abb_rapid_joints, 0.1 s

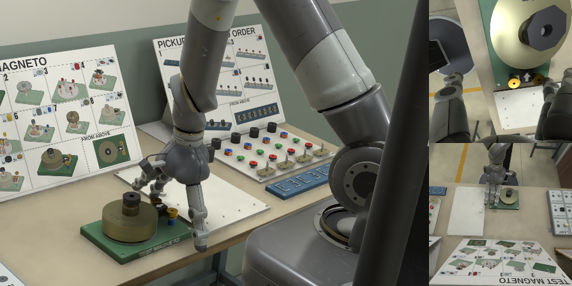R joints -25 34 -32 127 32 31 -34, 489 -29 43, 4 -1 -100, 98 -20 4, 152, tips 0 -93 176, 30 125 157, 0 101 174, -30 124 157. Torso joints 788. Camera -413 870 778, 62 -67 -40, -70 -71 11
MoveAbsJ [-24.7,33.6,-31.7,127.0,31.6,30.7,-34.4], vmax, fine, tool0;
g_MoveTo 152.3;
Set_thumb [0.0,-92.9,175.9];
Set_index [30.3,124.6,157.0];
Set_middle [0.0,100.5,173.7];
Set_ring [-30.3,124.3,157.1];
Set_torso [788.3];

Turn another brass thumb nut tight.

MoveAbsJ [-24.6,32.6,-31.9,129.0,32.2,29.7,-34.2], vmax, fine, tool0;
Set_thumb [0.0,-92.3,176.3];
Set_index [30.3,125.0,157.2];
Set_middle [0.0,88.2,179.1];
Set_ring [-30.3,123.7,157.8];
